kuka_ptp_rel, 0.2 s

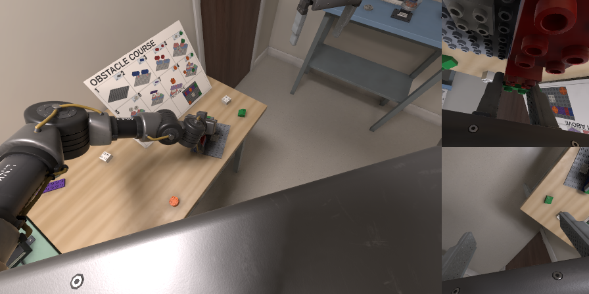R joints 132 44 -123 99 -84 28 139, 507 -378 393, 0 0 -100, 0 100 0, 110. L joints 69 2 -115 82 -14 -49 111, 585 -92 46, 66 -38 -65, 50 87 1, 31. Torso joints 869. Camera 111 -18 686, 46 -13 -88, -27 -96 0

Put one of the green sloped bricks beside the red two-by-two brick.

R: PTP_REL {A1 -0.09, A2 -0.09, A3 -0.06, A4 -0.24, A5 0.02, A6 0.03, A7 -0.16}
L: PTP_REL {A1 -0.34, A2 -0.08, A3 -0.33, A4 -0.42, A5 0.62, A6 0.17, A7 -0.34}
L: GRIP(0.3)
